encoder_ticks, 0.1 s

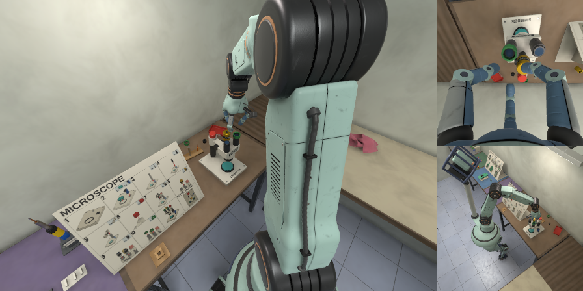R joints 37 11 103 4 53 -94, 386 -288 1097, 10 -10 -99, 57 82 -2, 44, tips 0 -30 146, 26 15 146, -26 15 147. Torso joints 290. Base. Camera 29 153 1543, 50 -49 -72, -70 -71 0
2465,2176,3218,2092,2646,980,44,0,-30,146,26,15,146,-26,15,147,290,0,0,2048

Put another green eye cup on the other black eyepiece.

2443,2137,3255,2083,2555,963,44,0,-29,147,26,15,146,-26,15,147,290,0,0,2048
